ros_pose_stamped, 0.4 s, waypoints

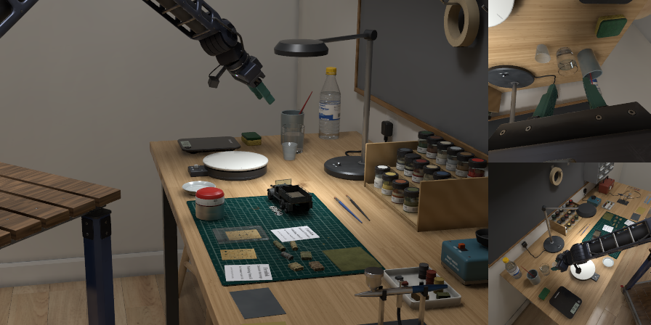R 256 931 918, 28 58 -76, -87 50 6, 49. Camera 1323 -828 1330, -52 81 -28, 84 54 0
pose: {position: {x: 0.2559, y: 0.9307, z: 0.9183}, orientation: {x: -0.463, y: 0.817, z: 0.195, w: 0.283}}
gripper: {position: 0.0487}

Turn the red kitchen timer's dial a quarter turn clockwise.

pose: {position: {x: 0.2920, y: 0.8231, z: 0.9037}, orientation: {x: -0.480, y: 0.843, z: 0.166, w: 0.179}}
gripper: {position: 0.0591}
